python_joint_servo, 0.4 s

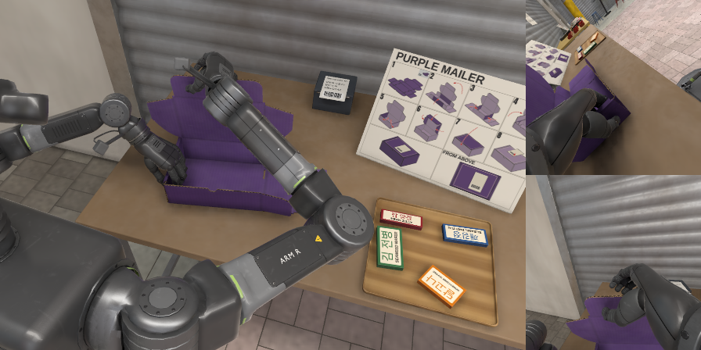R joints 79 34 -61 106 42 -50 86, 584 10 1078, 25 73 -63, 94 -4 33, 40, tips 15 19 125, 21 74 125, 4 74 125, -12 75 121, -28 77 109. L joints 64 35 -63 94 90 -70 -40, 466 65 821, -3 -1 -100, -2 100 -1, 2, tips 19 -51 121, 20 -70 125, 4 -66 124, -12 -63 121, -27 -66 109. Torso joints 238. Base. Camera -135 -420 1651, 64 23 -74, 35 -94 1
right.servo_j([1.384, 0.588, -1.071, 1.848, 0.732, -0.875, 1.496])
right.gripper.move(0.040)
right.move_thumb(0.015, 0.019, 0.125)
right.move_index(0.021, 0.074, 0.125)
right.move_middle(0.004, 0.074, 0.125)
right.move_ring(-0.012, 0.075, 0.121)
right.move_little(-0.028, 0.077, 0.109)
left.servo_j([1.114, 0.603, -1.095, 1.636, 1.565, -1.226, -0.695])
left.gripper.move(0.002)
left.move_thumb(0.019, -0.051, 0.121)
left.move_index(0.020, -0.070, 0.125)
left.move_middle(0.004, -0.066, 0.124)
left.move_ring(-0.012, -0.063, 0.121)
left.move_little(-0.027, -0.066, 0.109)
torso.move(0.238)
base.move(0.000, 0.000, 0.000)

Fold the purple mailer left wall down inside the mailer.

right.servo_j([1.383, 0.587, -1.071, 1.846, 0.731, -0.873, 1.497])
right.move_middle(0.004, 0.075, 0.125)
left.servo_j([1.248, 0.487, -1.240, 1.569, 1.449, -1.387, -0.536])
left.gripper.move(0.000)
left.move_thumb(0.019, -0.075, 0.106)
left.move_index(0.020, -0.047, 0.117)
left.move_middle(0.004, -0.055, 0.119)
left.move_ring(-0.012, -0.061, 0.121)
